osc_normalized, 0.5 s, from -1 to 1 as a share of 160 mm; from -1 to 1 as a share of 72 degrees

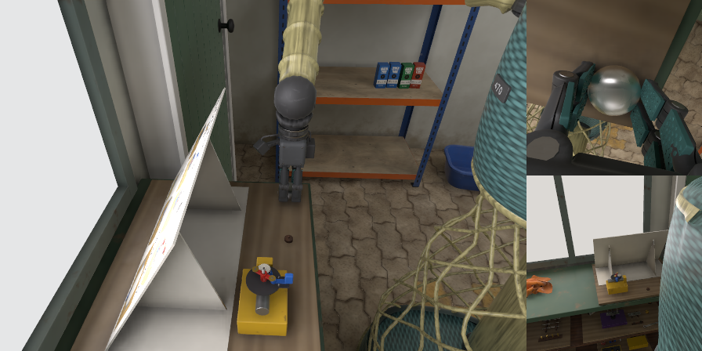R 544 -46 35, 0 0 -100, 14 -99 0, 53. Camera 482 617 580, 15 -78 -61, -98 -19 0

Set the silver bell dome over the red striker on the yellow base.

[-0.003, 0.069, 0.167, -0.005, 0.003, 0.033, 0.15]
